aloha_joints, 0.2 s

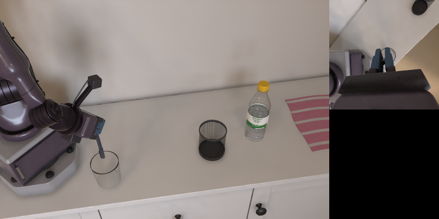R joints 29 5 22 142 47 55 41, 221 84 1036, -8 63 -77, 99 13 0, 9. Camera 740 -250 1646, -47 54 -70, 79 61 -5
[0.512, 0.080, 0.389, 2.486, 0.813, 0.958, 0.713, 0.09]

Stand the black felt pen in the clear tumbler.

[0.504, 0.200, 0.388, 2.508, 0.849, 0.840, 0.623, 0.00]
